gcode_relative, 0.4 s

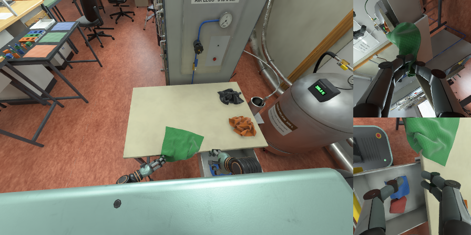R 250 -205 868, 32 17 -93, 95 -10 31, 36, tips 0 -27 145, 12 26 147, -12 26 147. L 301 68 769, 55 -81 -21, 38 46 -80, 0, tips 0 4 146, 12 -4 147, -12 -4 147. Base. Head -4 58. Camera 118 -5 1531, 53 -4 -85, -7 -100 0

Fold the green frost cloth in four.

T1 G91 G1 X0.0 Y0.0 Z0.0 A0.0 B0.0 C0.0 S36.7
T2 G91 G1 X-2.2 Y1.2 Z5.4 A0.2 B2.0 C1.0 S0.0
